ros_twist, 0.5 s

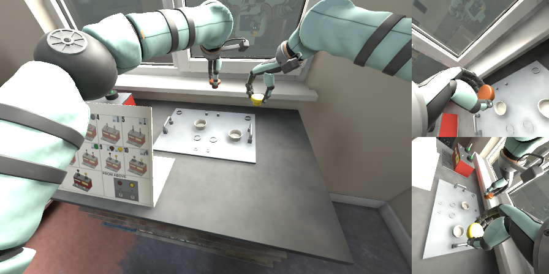R 631 -23 246, -1 1 -100, 63 78 0, 30, tips 13 16 105, 20 58 105, 5 60 105. L 722 121 247, 0 -1 -100, -95 -31 0, 29, tips 13 -18 104, 20 -60 105, 3 -58 105. Base. Head 13 31. Camera 191 20 483, 70 19 -68, 22 -97 -5

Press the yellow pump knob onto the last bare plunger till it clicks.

right_twist: {linear: {x: 0.067, y: -0.138, z: 0.115}, angular: {x: 0.00, y: 0.01, z: -0.49}}
right_gripper: {position: 0.016}
right_thumb: {thumb_x: 0.000, thumb_y: 0.000, thumb_z: 0.000}
right_index: {index_x: 0.000, index_y: 0.000, index_z: 0.000}
right_middle: {middle_x: 0.000, middle_y: 0.000, middle_z: 0.000}
left_twist: {linear: {x: 0.000, y: 0.000, z: 0.000}, angular: {x: 0.00, y: 0.00, z: 0.00}}
left_gripper: {position: 0.014}
left_thumb: {thumb_x: 0.000, thumb_y: 0.000, thumb_z: 0.000}
left_index: {index_x: 0.000, index_y: 0.000, index_z: 0.000}
left_middle: {middle_x: 0.000, middle_y: 0.000, middle_z: 0.000}
cmd_vel: {linear: {x: 0.000, y: 0.000}, angular: {z: 0.000}}
head: {pan: 0.00, tilt: 0.00}
